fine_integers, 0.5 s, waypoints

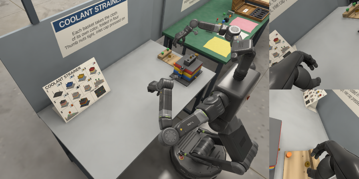R 591 -276 167, 0 0 -100, 59 81 0, 34, tips 15 22 124, 24 71 125, 6 71 125, -10 40 66, -22 39 59. L 398 280 163, -1 -9 -100, -99 17 0, 28, tips 15 -25 124, 24 -68 125, 6 -69 125, -10 -40 66, -22 -39 59. Base. Camera -93 1021 1188, 45 -48 -75, -73 -68 0
59113,-27589,16739,9726,29830,-24,3398,1526,2205,12401,2360,7090,12526,575,7117,12516,-965,3993,6573,-2152,3919,5932,39755,28023,16262,19806,-23479,926,2798,1498,-2550,12448,2376,-6844,12526,632,-6850,12530,-994,-3997,6603,-2153,-3907,5936,0,0,0

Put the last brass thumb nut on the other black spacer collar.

64854,-26740,9096,4028,30902,-53,3401,1543,2176,12401,2334,7084,12527,572,7123,12513,-970,3994,6558,-2132,3918,5893,39772,28032,16246,19795,-23471,931,2850,1513,-2557,12449,2373,-6772,12549,641,-6782,12550,-1000,-3998,6615,-2060,-3910,5881,2,4,-1
